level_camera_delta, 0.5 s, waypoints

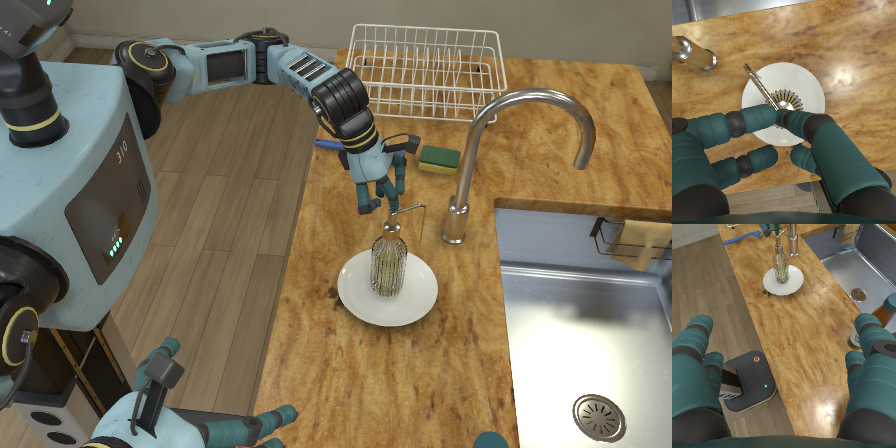R -110 493 258, 36 58 74, 87 8 -48, 112, tips 19 -66 131, 19 66 131, -19 66 131, -19 -66 131. L 96 683 716, 41 90 -11, -28 1 -96, 0, tips 1 -1 132, 19 -13 106, -19 -12 105, -19 13 106. Camera 925, 0 71 70, 100 0 0

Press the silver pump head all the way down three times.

R500500499 L500514497500500500500t500502501i500500501m500500500r500500501
